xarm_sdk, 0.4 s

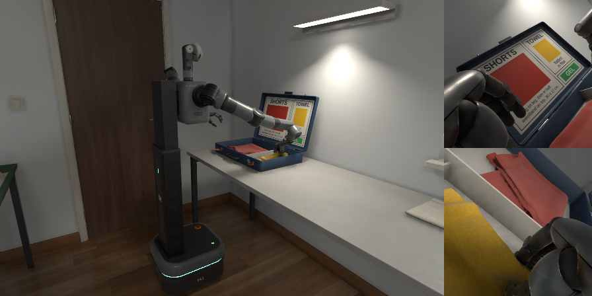R 632 -212 37, -1 4 -100, -4 100 4, 9, tips 17 36 122, 25 61 124, 6 62 124, -14 59 121. L 439 310 215, 51 -40 -76, -60 47 -65, 40, tips 16 -18 124, 26 -75 125, 6 -75 125, -15 -76 121. Base. Camera -612 -1503 561, 50 83 -26, 86 -51 0
right.set_servo_cartesian([632.3, -212.4, 36.6, 177.6, -0.5, -177.4])
right.set_gripper_position(82)
right.move_thumb(17.1, 35.6, 122.3)
right.move_index(24.8, 60.7, 124.0)
right.move_middle(5.6, 62.0, 123.5)
right.move_ring(-13.6, 58.8, 121.5)
left.set_servo_cartesian([438.6, 309.8, 215.2, -139.6, -0.4, -128.0])
left.set_gripper_position(358)
left.move_thumb(16.3, -18.2, 123.6)
left.move_index(26.1, -75.2, 124.5)
left.move_middle(5.6, -75.2, 124.8)
left.move_ring(-15.1, -75.5, 121.2)
base.move(0.0, 0.0, 0.0)

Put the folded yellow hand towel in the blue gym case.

right.set_servo_cartesian([631.4, -211.8, 51.2, 181.5, -0.6, -177.9])
right.set_gripper_position(0)
right.move_thumb(18.4, 47.2, 118.2)
right.move_index(24.0, 53.3, 121.7)
right.move_middle(5.6, 60.2, 122.8)
right.move_ring(-13.7, 58.0, 121.1)
left.set_servo_cartesian([438.7, 309.7, 215.2, -139.6, -0.4, -128.0])
left.move_thumb(16.4, -18.8, 123.6)
left.move_index(25.9, -75.2, 124.5)
left.move_middle(5.6, -74.8, 124.7)
left.move_ring(-14.9, -75.0, 121.2)
